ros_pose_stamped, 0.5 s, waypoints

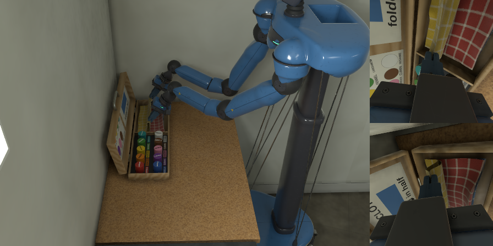R 633 -392 915, 57 0 -82, -82 0 -57, 2. L 632 -173 915, 57 0 -82, -82 0 -57, 2. Base. Camera 514 1512 2154, -3 -80 -60, -100 3 1
right_pose: {position: {x: 0.6331, y: -0.3922, z: 0.9150}, orientation: {x: -0.676, y: 0.673, z: -0.211, w: 0.212}}
right_gripper: {position: 0.0022}
left_pose: {position: {x: 0.6322, y: -0.1730, z: 0.9153}, orientation: {x: -0.677, y: 0.673, z: -0.211, w: 0.213}}
left_gripper: {position: 0.0022}
base: {forward: 0.0000, left: 0.0000, turn_left: 0.000}

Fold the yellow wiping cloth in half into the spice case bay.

right_pose: {position: {x: 0.6001, y: -0.3922, z: 0.8823}, orientation: {x: -0.684, y: 0.685, z: -0.178, w: 0.178}}
right_gripper: {position: 0.0000}
left_pose: {position: {x: 0.6005, y: -0.1735, z: 0.8830}, orientation: {x: -0.686, y: 0.682, z: -0.178, w: 0.179}}
left_gripper: {position: 0.0000}
